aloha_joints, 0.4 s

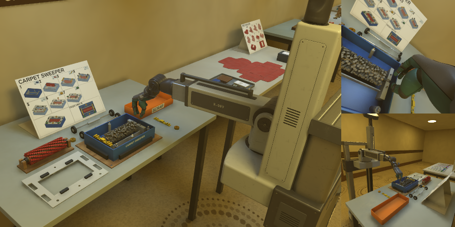R joints -3 86 53 -9 -51 14, 690 31 118, -1 -1 -100, 99 -13 -1, 20, tips 15 30 122, 24 65 123, 6 65 123, -9 31 78, -19 32 71. Torso joints 710. Base. Camera -285 1101 912, 52 -71 -48, -78 -62 8
[-0.058, 1.506, 0.053, -0.152, -0.884, 0.247, 0.21, 0.015, 0.030, 0.122, 0.024, 0.065, 0.123, 0.006, 0.065, 0.123, -0.009, 0.031, 0.078, -0.019, 0.032, 0.071, 0.710, 0.000, 0.000, 0.000]

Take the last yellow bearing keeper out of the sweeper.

[-0.077, 1.508, 0.091, 0.293, -0.923, -0.491, 0.22, 0.015, 0.030, 0.122, 0.024, 0.065, 0.123, 0.006, 0.065, 0.123, -0.008, 0.031, 0.078, -0.018, 0.032, 0.071, 0.710, 0.000, 0.000, 0.000]
